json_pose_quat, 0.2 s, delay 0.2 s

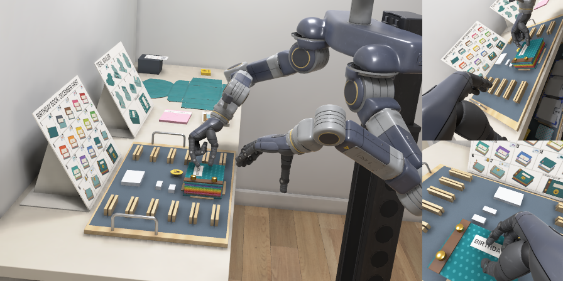R 436 -53 84, -3 50 -87, 96 -21 -16, 12, tips 15 28 124, 21 65 126, 6 44 70, -10 41 63, -21 39 57. L 376 324 207, 14 -22 -97, -54 80 -26, 96, tips 15 12 123, 21 -106 124, 4 -106 125, -13 -107 122, -28 -104 102. Base. Camera 835 1600 763, -23 -91 -34, -97 22 7
{"right": {"position": [0.436, -0.053, 0.084], "rotation": [0.215, -0.764, -0.591, -0.145], "gripper": 0.012, "thumb": [0.015, 0.028, 0.124], "index": [0.021, 0.065, 0.126], "middle": [0.006, 0.044, 0.070], "ring": [-0.010, 0.041, 0.063], "little": [-0.021, 0.039, 0.057]}, "left": {"position": [0.376, 0.324, 0.207], "rotation": [0.036, -0.287, 0.949, -0.124], "gripper": 0.096, "thumb": [0.015, 0.012, 0.123], "index": [0.021, -0.106, 0.124], "middle": [0.004, -0.106, 0.125], "ring": [-0.013, -0.107, 0.122], "little": [-0.028, -0.104, 0.102]}, "base": [0.000, 0.000, 0.000]}

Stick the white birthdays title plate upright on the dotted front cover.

{"right": {"position": [0.432, -0.055, 0.071], "middle": [0.006, 0.044, 0.071]}}
